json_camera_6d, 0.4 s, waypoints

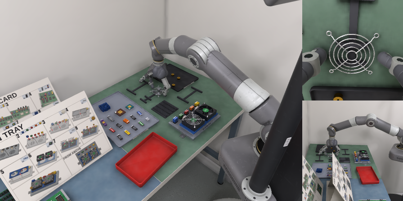R 43 -68 1452, 2 77 63, -68 -46 58, 82, tips 0 -54 176, 30 125 157, 0 51 178, -30 125 156. Base. Camera 885, -3 -78 -63
{"arm": {"position": [0.043, -0.068, 1.452], "rotation": [-0.737, 0.440, -0.513, -0.676, -0.456, 0.579], "gripper": 0.082, "thumb": [0.000, -0.054, 0.176], "index": [0.030, 0.125, 0.157], "middle": [0.000, 0.051, 0.178], "ring": [-0.030, 0.125, 0.156]}, "base": [0.000, 0.000, 0.000]}

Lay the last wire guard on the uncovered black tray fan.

{"arm": {"position": [0.044, -0.066, 1.454], "rotation": [-0.737, 0.440, -0.513, -0.676, -0.458, 0.577], "gripper": 0.058, "thumb": [0.000, -0.047, 0.173], "index": [0.030, 0.124, 0.157], "middle": [0.000, 0.042, 0.172], "ring": [-0.030, 0.125, 0.156]}, "base": [0.000, 0.000, 0.000]}
